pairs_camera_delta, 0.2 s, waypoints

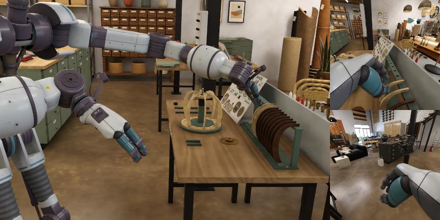R -81 114 916, 51 73 46, 48 20 -85, 14, tips 21 41 153, 34 75 155, 9 75 155. L 452 -43 1616, 55 76 36, 9 37 -93, 14, tips 21 -41 153, 33 -75 154, 9 -75 155. Base. Camera 1437, 2 -96 -29

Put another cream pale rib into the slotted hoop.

R: position x=+0 y=+0 z=+0 grip=-1 thumb thumb_x=+0 thumb_y=+0 thumb_z=+0 index index_x=+0 index_y=+0 index_z=+0 middle middle_x=+0 middle_y=+0 middle_z=+0 | L: position x=+8 y=+12 z=+5 rotation rx=+0.4 ry=+0.1 rz=-0.3 grip=+1 thumb thumb_x=+0 thumb_y=-1 thumb_z=+0 index index_x=-1 index_y=+0 index_z=+0 middle middle_x=+0 middle_y=+0 middle_z=+0 | base forward=+0 left=+0 turn_left=+0.0
